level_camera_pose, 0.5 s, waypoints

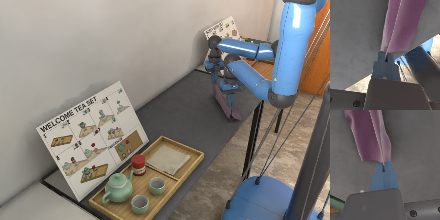R 276 770 1509, 8 100 1, -98 8 -19, 2. L 321 771 1275, 8 100 1, 98 -8 19, 2. Base. Camera 863, 0 54 84, 100 -1 0
R569692627508600501402508481002 L580693569508600501598492519002 B500500500

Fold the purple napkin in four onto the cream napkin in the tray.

R554706624516599503403516481004 L565706566516599504597484518004
